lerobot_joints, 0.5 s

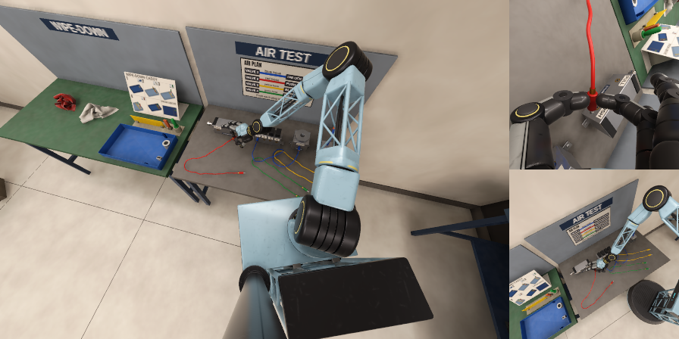R joints 24 72 37 110 -32 -13 -17, 722 240 152, 35 60 -72, 71 34 62, 8, tips 0 -18 158, 30 94 176, 0 12 160, -30 95 176. Torso joints 812. Camera 3 194 1093, 45 -6 -89, -13 -99 0
{"j1.pos": 24.1, "j2.pos": 71.7, "j3.pos": 37.5, "j4.pos": 110.0, "j5.pos": -31.7, "j6.pos": -12.9, "j7.pos": -16.9, "grip.pos": 5, "thumb_x.pos": 0.0, "thumb_y.pos": -18.5, "thumb_z.pos": 157.9, "index_x.pos": 30.3, "index_y.pos": 94.4, "index_z.pos": 176.2, "middle_x.pos": 0.0, "middle_y.pos": 12.5, "middle_z.pos": 159.6, "ring_x.pos": -30.3, "ring_y.pos": 94.8, "ring_z.pos": 176.5, "t1.pos": 812.0}

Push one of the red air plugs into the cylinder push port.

{"j1.pos": 16.9, "j2.pos": 74.3, "j3.pos": 31.0, "j4.pos": 102.8, "j5.pos": -38.2, "j6.pos": -19.2, "j7.pos": -26.9, "grip.pos": 0, "thumb_x.pos": 0.0, "thumb_y.pos": -3.6, "thumb_z.pos": 148.5, "index_x.pos": 30.3, "index_y.pos": 94.3, "index_z.pos": 176.2, "middle_x.pos": 0.0, "middle_y.pos": -11.1, "middle_z.pos": 143.5, "ring_x.pos": -30.3, "ring_y.pos": 94.5, "ring_z.pos": 176.6, "t1.pos": 811.9}
